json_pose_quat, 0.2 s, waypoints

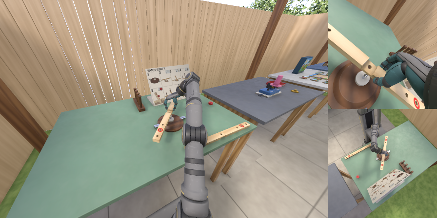R 520 -168 97, -10 9 -99, 68 74 0, 26, tips 13 19 105, 17 58 105, 3 58 105. Base. Camera 20 119 469, 75 -36 -55, -44 -90 0
{"arm": {"position": [0.520, -0.168, 0.097], "rotation": [0.061, -0.363, -0.930, -0.024], "gripper": 0.026, "thumb": [0.013, 0.019, 0.105], "index": [0.017, 0.058, 0.105], "middle": [0.003, 0.058, 0.105]}, "base": [0.000, 0.000, 0.000]}

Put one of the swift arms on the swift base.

{"arm": {"position": [0.521, -0.179, 0.094], "rotation": [0.060, -0.379, -0.923, -0.026], "gripper": 0.011, "thumb": [0.015, 0.043, 0.097], "index": [0.017, 0.042, 0.100], "middle": [0.004, 0.050, 0.102]}}
